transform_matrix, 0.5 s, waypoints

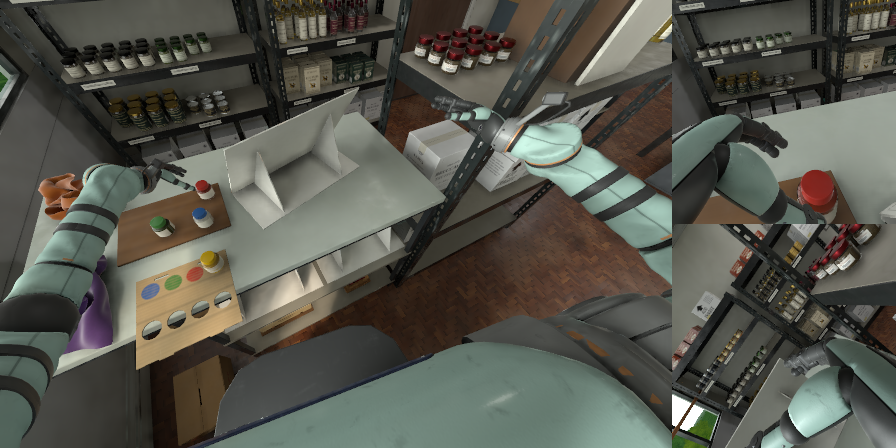R 462 -375 339, 42 90 10, 89 -40 -22, 81, tips 13 -10 103, 18 89 104, 3 90 105. L 693 239 96, 21 -56 -80, -93 -36 0, 70, tips 13 2 105, 18 -81 106, 3 -81 105. Base. Camera 89 -24 585, 54 -18 -82, -30 -95 1
right matrix: 0.158 0.892 0.424 0.462 -0.183 -0.396 0.900 -0.375 0.970 -0.220 0.100 0.339; gripper: 0.081; thumb: 0.013 -0.010 0.103; index: 0.018 0.089 0.104; middle: 0.003 0.090 0.105
left matrix: 0.285 -0.935 0.213 0.693 -0.748 -0.356 -0.560 0.239 0.599 0.001 -0.801 0.096; gripper: 0.070; thumb: 0.013 0.002 0.105; index: 0.018 -0.081 0.106; middle: 0.003 -0.081 0.105
base: 0.000 0.000 0.000

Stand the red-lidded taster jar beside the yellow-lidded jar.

right matrix: 0.158 0.892 0.424 0.461 -0.183 -0.396 0.900 -0.375 0.970 -0.220 0.100 0.339
left matrix: 0.281 -0.936 0.213 0.698 -0.748 -0.352 -0.563 0.228 0.602 -0.001 -0.799 0.068; gripper: 0.060; thumb: 0.013 -0.003 0.105; index: 0.018 -0.075 0.106; middle: 0.003 -0.072 0.105
base: 0.001 -0.001 -0.001
